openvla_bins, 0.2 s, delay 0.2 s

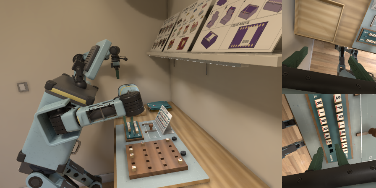R -79 190 1160, 8 97 24, 99 -11 12, 32. L -191 -144 1482, 8 97 24, 16 22 -96, 110. Base. Camera 554, -8 -97 -24

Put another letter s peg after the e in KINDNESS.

131 135 94 128 129 130 73 128 128 128 128 128 128 255 128 128 128
